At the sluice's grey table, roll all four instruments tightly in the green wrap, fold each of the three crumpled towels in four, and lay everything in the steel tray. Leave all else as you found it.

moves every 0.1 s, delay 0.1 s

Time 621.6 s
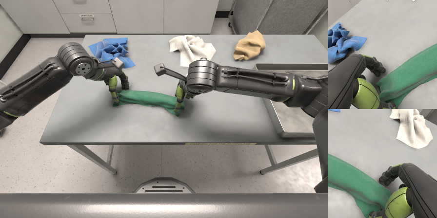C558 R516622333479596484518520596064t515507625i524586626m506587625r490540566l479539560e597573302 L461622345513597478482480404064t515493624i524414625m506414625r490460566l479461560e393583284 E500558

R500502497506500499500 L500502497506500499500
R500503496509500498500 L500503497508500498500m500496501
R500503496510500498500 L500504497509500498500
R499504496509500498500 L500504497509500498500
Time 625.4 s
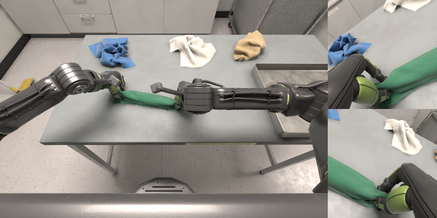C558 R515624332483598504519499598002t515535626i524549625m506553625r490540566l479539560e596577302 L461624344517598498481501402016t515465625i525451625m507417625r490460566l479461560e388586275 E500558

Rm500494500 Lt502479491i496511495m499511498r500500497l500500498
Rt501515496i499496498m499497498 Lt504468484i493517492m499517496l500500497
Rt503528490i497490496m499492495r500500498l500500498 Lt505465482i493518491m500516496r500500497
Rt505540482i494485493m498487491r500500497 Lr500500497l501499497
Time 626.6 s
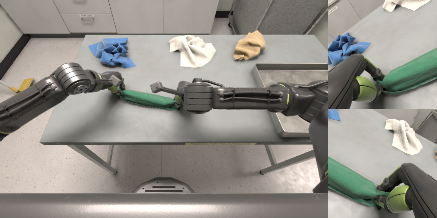C558 R515624333482598504519500598000t515537625i525549625m505550625r490540559l479540554e596577302 L462624344517598497481500402000t508447619i525451625m506433623r490459558l479459552e388586275 E500558

Rl500501498 Lm499506498l500499499
Rr499501498 L499499501r500499499
R502500500l500501499 Lr500499499
R502500501r499501499
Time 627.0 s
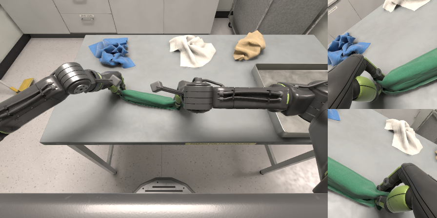C558 R515624333482598504519500598000t515537625i525549625m506550625r490542557l479541551e596577302 L462624344517598497481500402000t508446618i525451625m506433623r490458556l478458551e388586276 E500558

Rr500502499 L499499501r500499499
hold
R502500500
hold
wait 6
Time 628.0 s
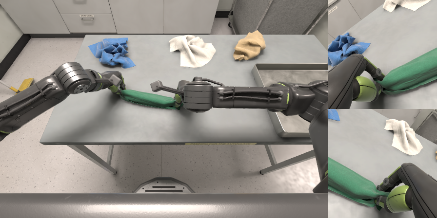C558 R515624333482598503519500598000t515537625i525549625m506550625r490543556l478542551e596577302 L462624345517598497481500402000t508446618i525452625m506433623r490457556l478458551e388586276 E500558

R502499500 L499498501
R502498500 L499496501
R502496500 L499494500
R502493500 L499491500
R501490500 L499489500
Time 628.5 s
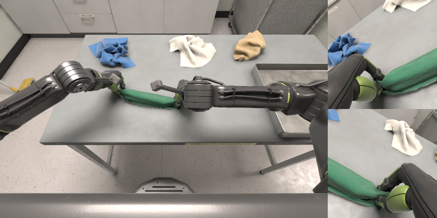C558 R515623333482598503519500598000t515537625i525549625m506550625r490543556l478542551e596576302 L462623344517598496481500402000t508446618i525451625m506433623r490457556l478458551e388586276 E500558

R501489499 L499488500
R501488499i492482491e500491504 L499488500e498493504
R501488499 L500488500
R501489499 L500488500
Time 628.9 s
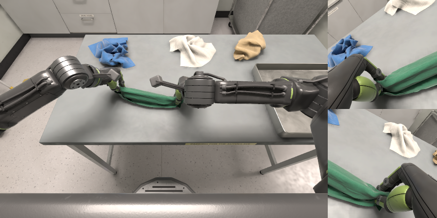C558 R515618333483598504519500598000t515537625i525549625m506550625r490543556l478542551e596574303 L462619345517598497481500402000t508446618i525452625m506433623r490457556l478458551e388584277 E500558

R501490500 L500489499
R501493500 L500492499
R501495499 L499494500
hold
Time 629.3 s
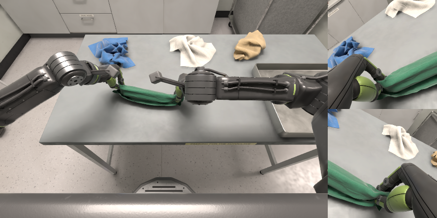C558 R515616333483598503519500598000t515537625i525548625m506550625r490543556l478542551e596572303 L462616344517598496481500402000t508446618i525452625m506433623r490457556l478458551e388582278 E500558

hold
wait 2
R501496500 L500495500
R501493501 L500493501
R501489501 L500489502
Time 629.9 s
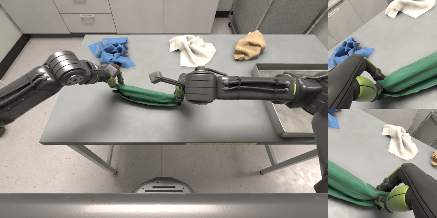C558 R515615333483598503519500598000t515537625i525548625m506550625r490543556l478542551e596572303 L462615344517598496481500402000t508446618i525452625m506433623r490457556l478458551e388582278 E500558

R502487502 L500486502
R503485504500499500500 L501484503
R504484506 L503484505
R507485510500498500500 L505485507500498500500
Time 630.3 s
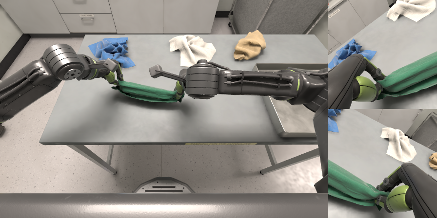C558 R516611334483598503518500598000t515537625i525548625m506550625r490543556l478542551e596569304 L463611345517598497481500402000t508446618i525452625m506433623r490457556l478458551e388581280 E500558

R509488514500497500500 L507487508500497500500
R511490517500496500500 L509490509501496501500
R512490518500496500500 L509492510501496501500
R513491519501496500500 L510492511500496500500t510484491i493516492m500504498
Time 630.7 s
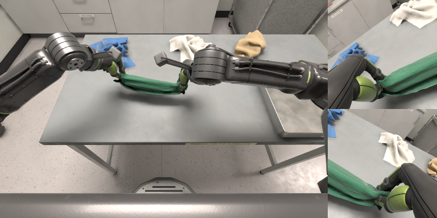C558 R518607340483599502514500599000t515537625i525548625m506550625r490543556l478542551e599566303 L465606349517599497485500401000t508446618i525452625m506433623r490457556l478458551e392580285 E500558

R513491519501496501500e511491494 L510492510500496500500t511482491i493517492m500505498
R513491519500496501500 L510492510500496500500t511481490m500506498
R512491519500495500500 L510492510500496500500
R512491519501495500500 L510493510500496500500t511481489
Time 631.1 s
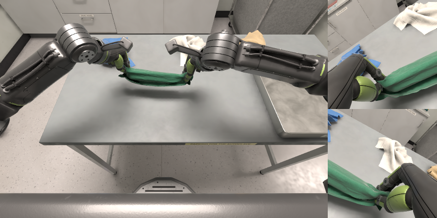C558 R523604348483598501509501600000t515537625i525548625m506550625r490543556l478542551e604563301 L470604354517599498491500400000t508445619i525452625m506433623r490457556l478458551e398581291 E500558

R512491519501496500500 L510493510501496500500
R511492517501497500500 L509493509501496500500
R510493514500497500500 L507494507500497500500
R507494510500497500500 L504495505500498500500
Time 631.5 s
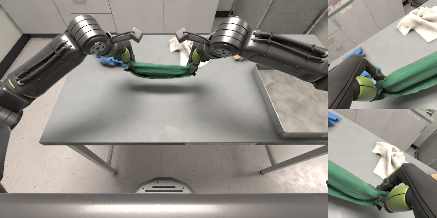C558 R527602356483599500502500600000t515537625i525548625m506550625r490543556l478542551e606562299 L474602359517599500498500400000t508445618i525452625m506433623r490457556l478458551e404580296 E500558

R505495507 L502497502
L501498500
hold
L499498499
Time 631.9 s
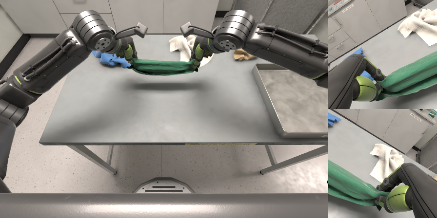C558 R529601359483599499500500600000t515537625i525548625m506550625r490543556l478542551e606561299 L476601360517599500500500400000t508445618i525452625m506433623r490457556l478458551e406580298 E500558

hold
hold
hold
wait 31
B500499500
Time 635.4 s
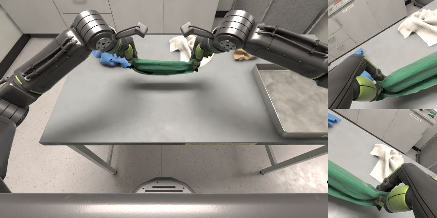C558 R529601360483599500500500600000t515537625i525548625m506550625r490543556l478542551e606561299 L476601361517599500500500400000t508445618i525452625m506433623r490457556l478458551e406580298 E500558

hold
B500498500
B500497500
hold
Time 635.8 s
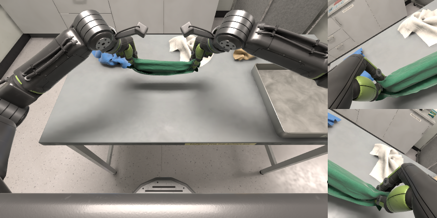C558 R530601360483599500500500600000t515537625i525548625m506550625r490543556l478542551e606561299 L476601361517599500500500400000t508445618i525452625m506433623r490457556l478458551e406580298 E500558

B500497500
B500497500
B500496500
B500496500
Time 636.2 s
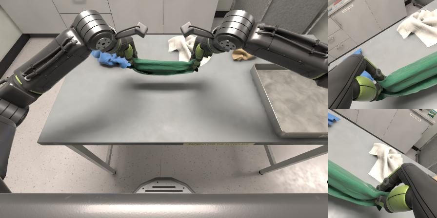C558 R530601360483599500500500600000t515537625i525548625m506550625r490543556l478542551e606561299 L476601361517599500500500400000t508445618i525452625m506433623r490457556l478458551e406580298 E500558

B500496500
B500496500
B501495500
B501495500
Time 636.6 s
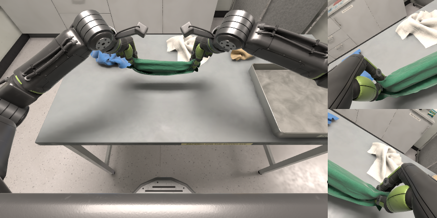C558 R529601360483599500500500600000t515537625i525548625m506550625r490543556l478542551e606561299 L476601361517599500500500400000t508445618i525452625m506433623r490457556l478458551e406580298 E500558

B500495500
B500495500
B500495500
B500495500
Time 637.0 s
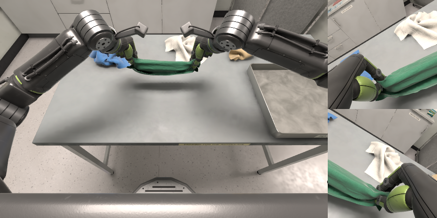C558 R529601360483599500500500600000t515537625i525548625m506550625r490543556l478542551e606561299 L476601361517599500500500400000t508445618i525452625m506433623r490457556l478458551e406580298 E500558

B500495500
B500495500
B500494500
B500494500
